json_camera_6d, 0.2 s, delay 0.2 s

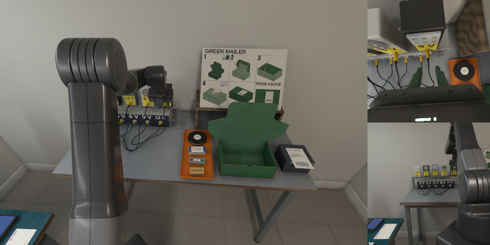R -101 -81 899, 3 45 89, 100 5 -5, 34. Base. Head -47 39. Camera 696, 0 -78 -63
{"arm": {"position": [-0.101, -0.081, 0.899], "rotation": [0.064, -0.890, 0.452, 0.998, 0.045, -0.053], "gripper": 0.034}, "base": [0.000, 0.000, 0.000], "head": [-0.816, 0.676]}

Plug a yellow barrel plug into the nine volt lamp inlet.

{"arm": {"position": [-0.107, -0.050, 0.812], "rotation": [0.064, -0.895, 0.441, 0.998, 0.046, -0.052], "gripper": 0.074}, "base": [0.000, 0.000, 0.000], "head": [-0.816, 0.676]}
